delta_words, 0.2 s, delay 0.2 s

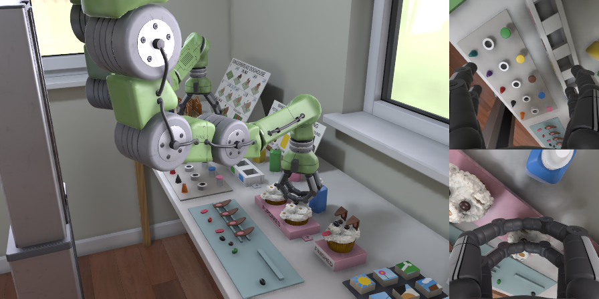R 191 575 1051, 1 100 0, 87 0 -49, 0, tips 18 -7 131, 18 5 131, -18 6 131, -18 -6 130. L -99 471 1494, 0 100 0, 99 0 -16, 126, tips 18 74 147, 18 -74 147, -18 -74 147, -18 74 147. Base. Camera 639, -1 37 93, 100 2 0

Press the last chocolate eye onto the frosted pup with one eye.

R left 24 up 12 near 13 tipaway 2 ccw 1 tipright 1 open 1t500499499i500499498m500498498r500501499 L right 1 B500500500
